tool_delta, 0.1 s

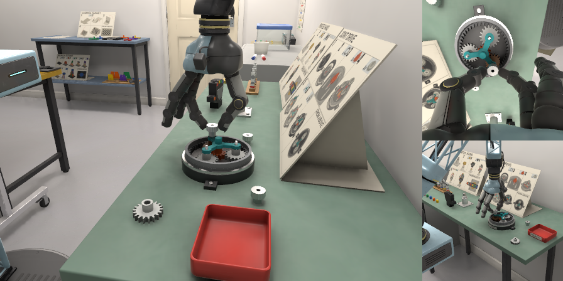R 6 221 616, 0 100 0, -95 0 33, 23, tips 0 -24 176, 30 95 176, 0 22 179, -30 95 177. Camera 313, 0 40 92, 100 -1 0

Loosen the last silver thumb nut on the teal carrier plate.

R500500498500500513501t500500500i500500500m500499500r500500500
